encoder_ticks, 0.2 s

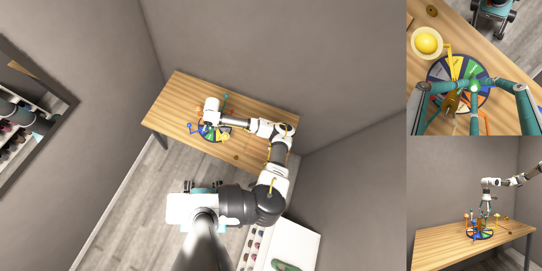R joints 63 31 -85 110 65 -90 3, 499 -45 955, 1 0 -100, 25 97 0, 21, tips 0 -17 198, 15 8 199, -14 8 199. Torso joints 527. Base. Camera 31 -5 2026, 36 1 -93, 1 -100 0
2768,2397,1077,3305,2783,1028,2087,21,0,-17,198,15,8,199,-14,8,199,527,0,0,2048

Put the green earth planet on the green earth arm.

2773,2398,1084,3303,2795,1025,2082,23,0,-18,198,16,9,199,-15,9,199,527,0,0,2048
